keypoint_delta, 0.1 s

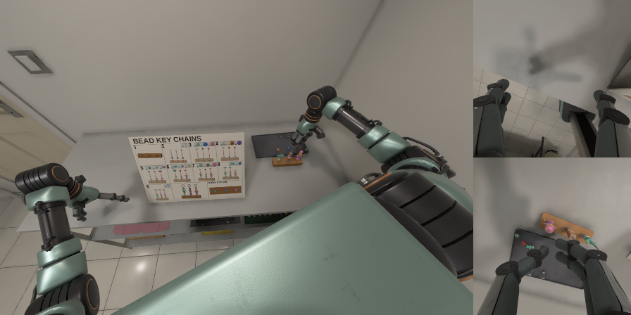R 292 558 481, 0 100 0, -88 0 -48, 9, tips 0 -14 146, 12 13 147, -12 12 147. L -512 610 198, 0 100 0, 90 0 44, 126, tips 0 75 145, 12 -74 147, -12 -74 147. Base. Camera 1486, 0 81 58, 100 0 0

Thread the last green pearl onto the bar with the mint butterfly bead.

R515506509508501489492501509t500500499i500500500m500499500 L500500500 B500500500
